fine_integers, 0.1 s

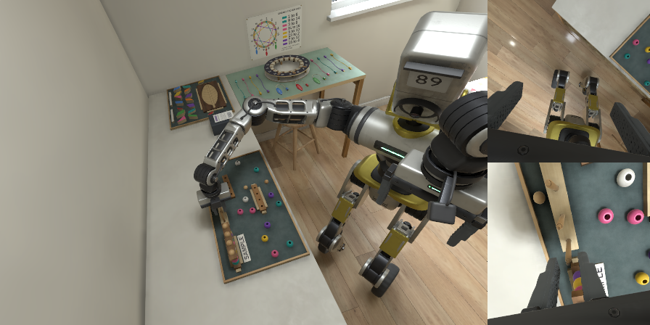R 535 -379 118, 0 0 -100, -89 45 0, 24. L 382 130 467, 0 0 -100, 0 -100 0, 110. Base. Camera 719 132 891, -38 -58 -72, -73 66 -15
53456,-37852,11765,16492,-26733,74,2419,38167,13024,46656,31406,5,16,11000,0,0,0

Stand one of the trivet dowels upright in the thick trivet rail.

53455,-37853,9665,16508,-26735,74,2419,38180,13012,46655,31408,5,13,11000,-17,0,-2
